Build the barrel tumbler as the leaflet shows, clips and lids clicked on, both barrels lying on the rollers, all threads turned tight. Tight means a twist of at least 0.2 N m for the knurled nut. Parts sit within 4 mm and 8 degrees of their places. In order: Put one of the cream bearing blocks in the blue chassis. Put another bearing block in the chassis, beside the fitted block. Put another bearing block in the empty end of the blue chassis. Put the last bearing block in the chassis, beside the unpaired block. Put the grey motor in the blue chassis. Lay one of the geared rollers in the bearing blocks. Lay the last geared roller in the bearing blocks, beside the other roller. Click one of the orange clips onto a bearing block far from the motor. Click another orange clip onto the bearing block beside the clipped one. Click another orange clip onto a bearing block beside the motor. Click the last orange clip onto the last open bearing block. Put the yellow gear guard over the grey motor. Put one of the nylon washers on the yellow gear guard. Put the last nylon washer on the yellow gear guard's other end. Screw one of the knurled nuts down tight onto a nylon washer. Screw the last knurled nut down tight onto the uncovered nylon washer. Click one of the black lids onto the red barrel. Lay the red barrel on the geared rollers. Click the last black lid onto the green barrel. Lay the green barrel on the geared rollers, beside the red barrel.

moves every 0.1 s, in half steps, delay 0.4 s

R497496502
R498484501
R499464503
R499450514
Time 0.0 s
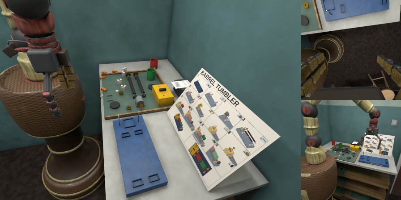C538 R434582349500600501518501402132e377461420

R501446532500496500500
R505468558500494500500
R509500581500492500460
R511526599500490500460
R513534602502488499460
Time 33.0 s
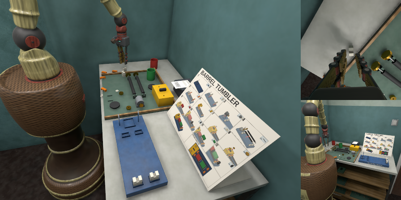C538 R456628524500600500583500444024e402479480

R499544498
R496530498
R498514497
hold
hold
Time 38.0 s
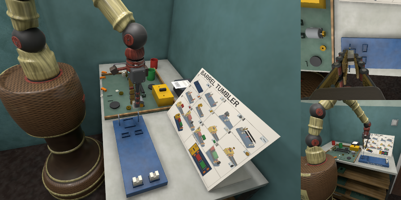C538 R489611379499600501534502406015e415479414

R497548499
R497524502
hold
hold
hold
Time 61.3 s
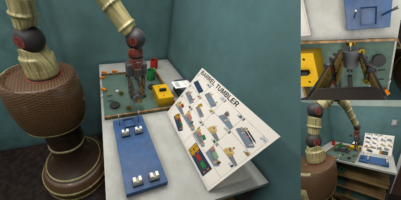C538 R485619410500600501404500473041e411476428

R482478436497498499500
R489502462
R495518484
R499516498498500501500
hold
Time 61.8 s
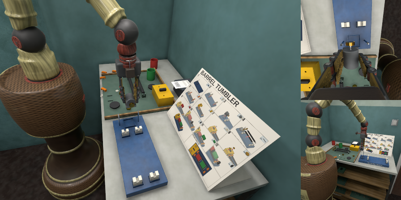C538 R479607387500600501404500471041e404473421

hold
hold
hold
hold
R498508504
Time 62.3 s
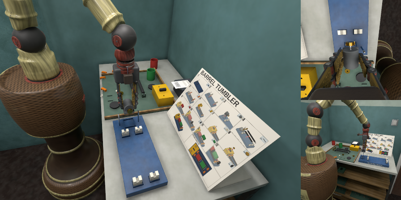C538 R479611383500600500405500470041e406475419

R498520504
R497528502
R498524501
R497524502
R498524504
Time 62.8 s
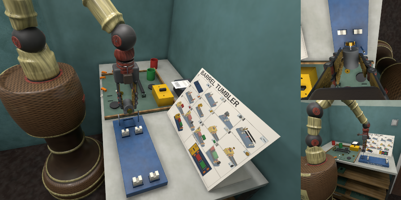C538 R479612383500600500405500470041e407476419

R496526505
R497526502
R497526502
R497524502
R498524504
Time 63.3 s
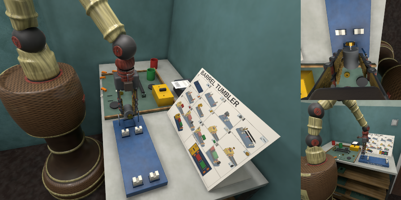C538 R479620383500600500405500470041e410478417

R498524504
R497520502
R497514502
R498510501
R497512502
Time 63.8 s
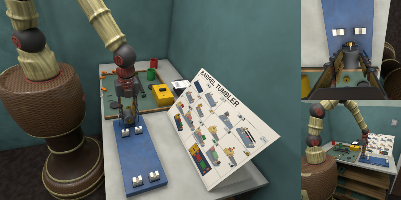C538 R478629384500600500405500470041e415483415

R495508503
hold
hold
R495502503500500500510
R495502503500500500505
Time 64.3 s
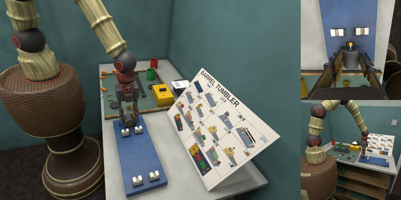C538 R479633383500600500405500470041e417485414

hold
hold
R498498501500500500500
hold
hold
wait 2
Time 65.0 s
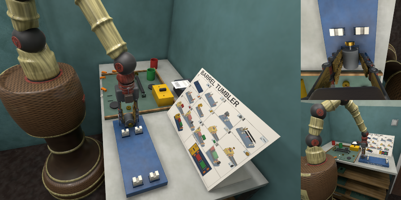C538 R478634384500600500405500470046e417485414

hold
R497494502
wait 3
R498474501
R498448501
R498416501
R495402508
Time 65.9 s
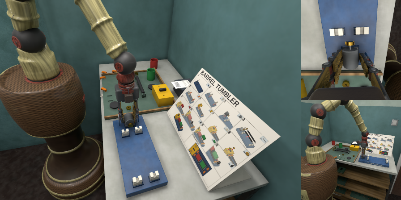C538 R478634384500600500405500470046e417485414

R497404530
R495424557501500502490
R492462587501502502500
R492492606
R491508616
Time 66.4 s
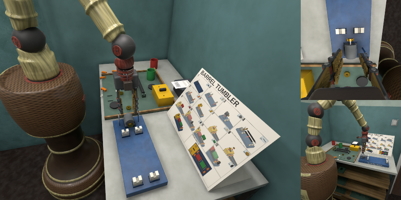C538 R478614386501600500405501470046e407475420

R491508616
R488510615502502499500
R488510615
R488510615
R490510614503502501500
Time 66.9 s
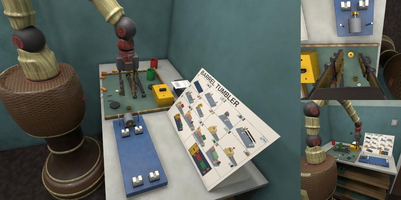C538 R477611412500600499404500471036e402471432

R490510614
R491510616
R490510614
R489512612504502500500
R490518600
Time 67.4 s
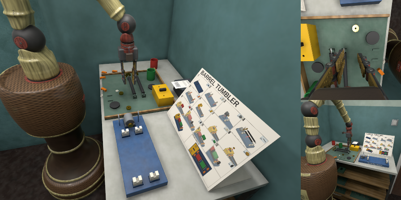C538 R474614442500600499404499472036e401470443

R491526582
R495532550
R498532520
R497520502
R499506498
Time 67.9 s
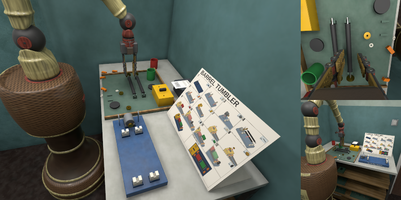C538 R472619469500600499404499473036e403473453

hold
hold
hold
hold
R498498497
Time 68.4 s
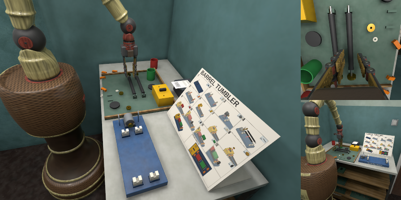C538 R472623472500600500404500473036e406475455

R499498494
hold
hold
hold
R499520498
R501542497
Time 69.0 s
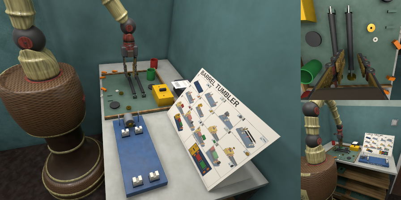C538 R472624471500600500404500473036e406475455

R501558497
R501556497
R496548498
R496534498
R496516498
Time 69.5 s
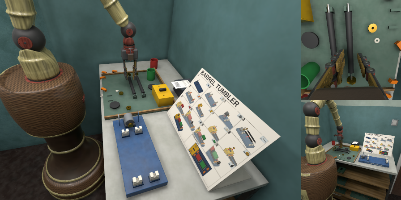C538 R473631471499600500404499473036e411479456

hold
R499496498
R499498498500502500474
hold
hold
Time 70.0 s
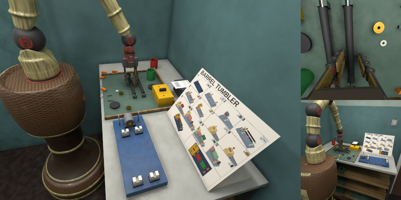C538 R473640471500600500404500473036e416483457

hold
hold
hold
hold
hold
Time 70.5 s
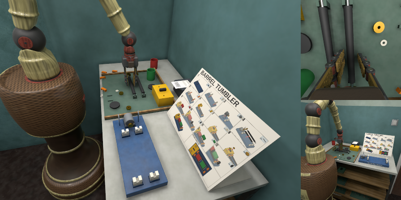C538 R473640471499600500403500474035e416483458

hold
hold
R496496498500500500500
hold
hold
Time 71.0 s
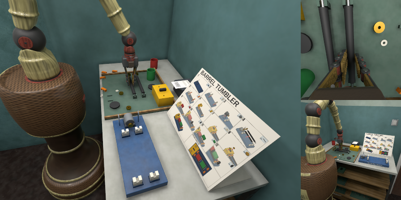C538 R473640471500600500403500474019e416483458

R496476498
R496450498
R498420497
R500400496
R505392485
R506396468
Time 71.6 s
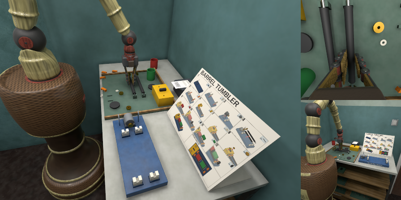C538 R473636471500600500403500474019e413481457

R513416441
R519438416
R520466399498498501500
R524482392
R521494389
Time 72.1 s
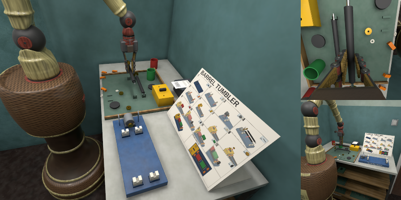C538 R474611465500600501403500474019e399470451

R521496389
R520496390497498499500
R520496390
R521496389
R522496390
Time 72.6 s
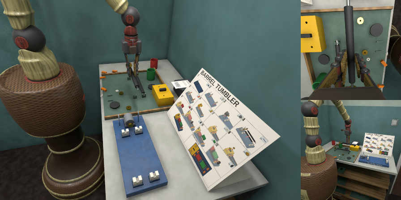C538 R480607438499600501404500473019e400469441

R522496390
R521496392497498499500
R521496392
R521496392
R521496392
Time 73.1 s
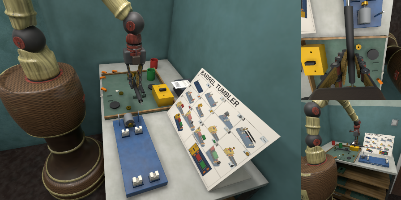C538 R485607410499600501404500472019e406472430

R522496390497498499500
R521496392
R520496394
R518502395
R519510400
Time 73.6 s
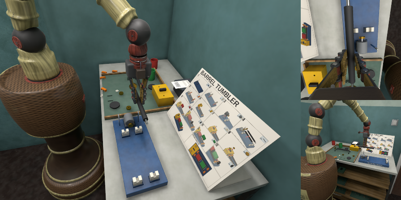C538 R491607381499600501404500471019e413478417

R515528413497498499500
R513546433
R507562458
R504564479
R499556494
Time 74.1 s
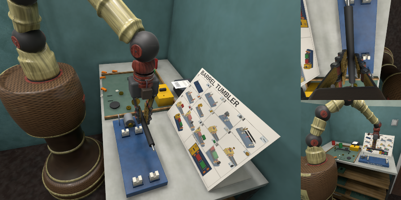C538 R497610355499600501405499470019e421488403

R497540499
R498520501
Re513500490
hold
hold
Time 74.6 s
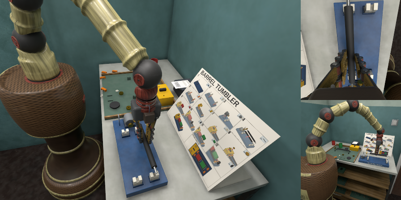C538 R498626348499600500405499470019e426497397

hold
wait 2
R496494505
R494494506
R496494505
hold
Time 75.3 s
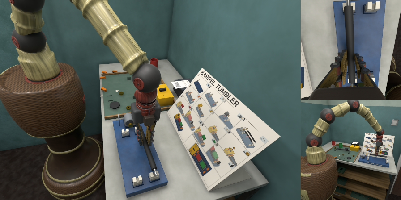C538 R498627348499600500405499470019e427497397

hold
R497506502502500499500
R495516503
R494518501
R497512499
R498510501
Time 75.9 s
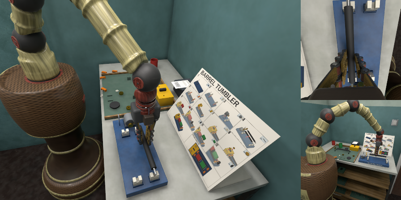C538 R498627349499600500405500470019e427497397

R497510502
R497504502
hold
hold
R497500502500500500510
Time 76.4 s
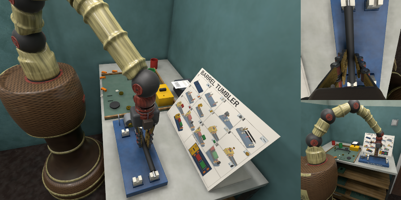C538 R497633349500600501405500470019e428499396

R497500502500500500509
hold
hold
R498496501
hold
hold
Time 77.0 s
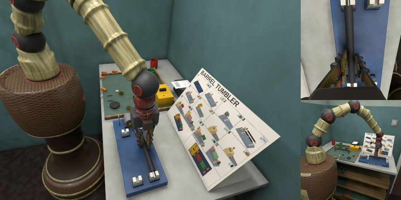C538 R497634349500600501405500470023e429500395

hold
hold
R498472501
R498446504
R498420513
R494410529
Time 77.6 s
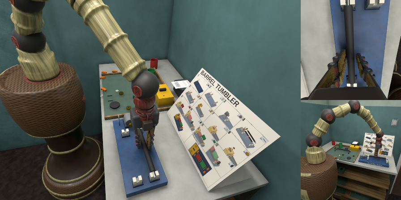C538 R497634349500600501405500470028e429500395

R492416556
R491434585501502502508
R487462606
R488482615
R487496618
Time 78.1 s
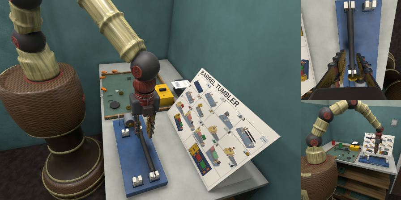C538 R497615354501600500405501470028e422489402

R489496617
R486496616502502499500
R486494616
R487494618
R487496618
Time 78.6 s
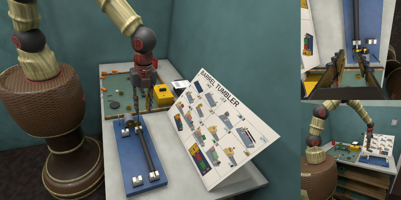C538 R494611383499600500404500471036e417480418

R489496617
R487496618
R487496618
R487496618502502499500
R486496616
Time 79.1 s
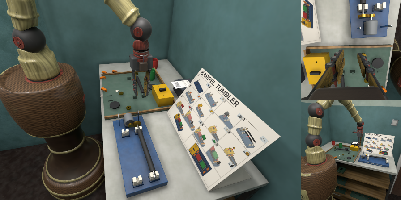C538 R491610414500600500404500471036e412475431

R488496615
R488496615
R488498615503502501500
R487504613
R489516605
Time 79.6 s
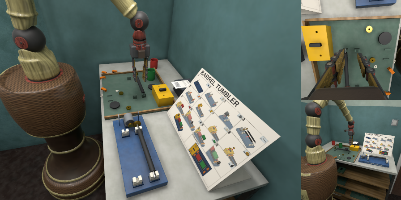C538 R488610444500600499404500472036e408472444

R493536581
R494554553
R497554523
R500542507
R499522498
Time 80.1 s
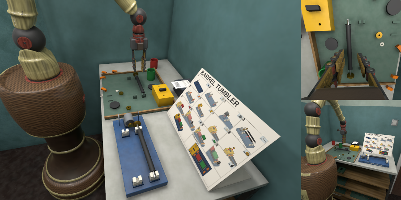C538 R486614472500600499404500473036e410474455

hold
hold
hold
hold
hold
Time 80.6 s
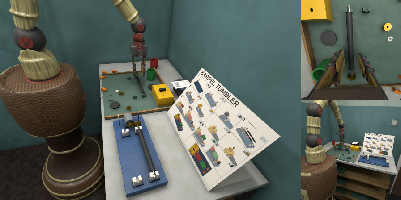C538 R486624475500600500404500473036e415479458

hold
R501498495
hold
hold
hold
